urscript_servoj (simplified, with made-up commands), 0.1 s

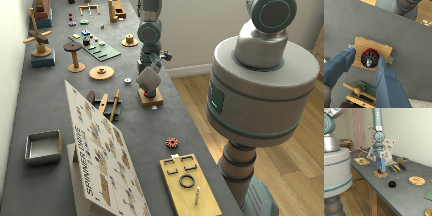R joints 13 41 136 0 4 -19, 377 -82 46, -1 0 -100, -10 99 0, 53. Torso joints 260. Base. Camera 501 797 704, -14 -76 -64, -99 17 2
servoj([0.2334, 0.7147, 2.3696, -0.0019, 0.0661, -0.3367])
rq_move(105)
set_torso([0.260])
set_base([0.000, 0.000, 0.0000])

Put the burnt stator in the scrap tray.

servoj([0.2325, 0.7150, 2.3688, -0.0026, 0.0677, -0.3349])
rq_move(218)
set_base([0.000, 0.000, -0.0001])
